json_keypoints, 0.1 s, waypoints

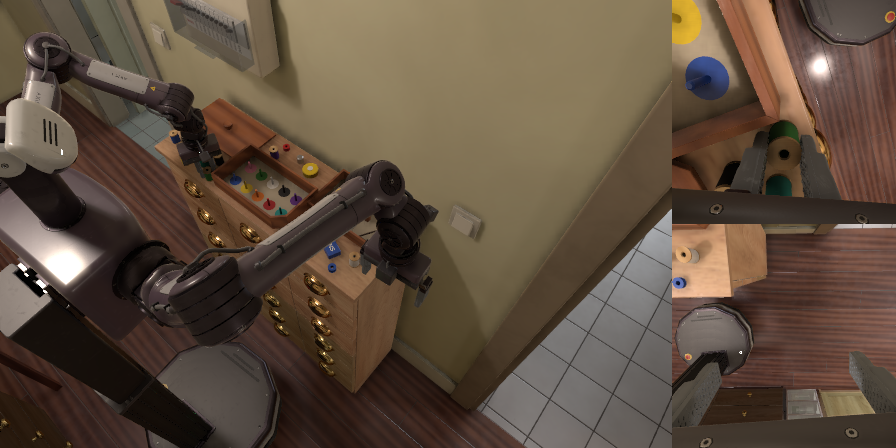R 349 -529 279, 0 0 -100, 0 -100 0, 110. L 459 177 34, 0 0 -100, -87 50 0, 26. Base. Camera -35 -699 1087, 44 35 -83, 59 -81 -2
{"right": {"points": [349.0, -529.3, 399.1, 348.6, -464.0, 279.2, 348.7, -594.0, 278.9]}, "left": {"points": [459.5, 177.0, 153.9, 439.4, 188.2, 33.9, 478.8, 165.5, 33.8]}, "base": [0.0, 0.0, 0.000]}

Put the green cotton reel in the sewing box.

{"right": {"points": [349.3, -528.3, 399.5, 349.1, -463.2, 279.6, 349.1, -593.2, 279.5]}, "left": {"points": [464.7, 169.3, 213.9, 446.3, 179.7, 93.8, 483.7, 157.9, 94.0]}, "base": [0.1, 0.4, 0.000]}
